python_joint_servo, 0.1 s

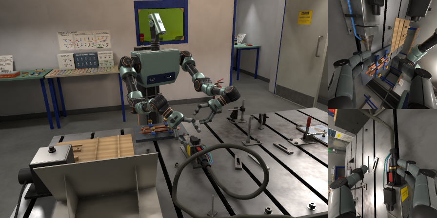R joints 42 6 72 31 -70 119, 768 -190 174, 67 40 -62, -22 -70 -68, 67, tips 0 -43 145, 12 42 146, -12 42 147. L joints 58 -8 40 51 -112 91, 588 -13 173, -37 -73 -58, -17 -56 81, 50, tips 0 34 145, 12 -33 147, -12 -33 147. Torso joints 704. Base. Camera 1640 -816 707, -83 45 -34, 49 87 -4
right.servo_j([0.741, 0.102, 1.256, 0.549, -1.219, 2.080])
right.gripper.move(0.067)
right.move_thumb(0.000, -0.043, 0.145)
right.move_index(0.012, 0.042, 0.146)
right.move_middle(-0.012, 0.042, 0.147)
left.servo_j([1.020, -0.139, 0.699, 0.889, -1.950, 1.588])
left.gripper.move(0.050)
left.move_thumb(0.000, 0.034, 0.145)
left.move_index(0.012, -0.033, 0.147)
left.move_middle(-0.012, -0.033, 0.147)
torso.move(0.704)
base.move(0.000, 0.000, 0.000)

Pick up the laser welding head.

right.servo_j([0.748, 0.102, 1.262, 0.546, -1.231, 2.086])
right.move_thumb(0.000, -0.042, 0.145)
right.move_index(0.012, 0.043, 0.146)
left.servo_j([1.025, -0.140, 0.704, 0.892, -1.954, 1.598])
torso.move(0.679)
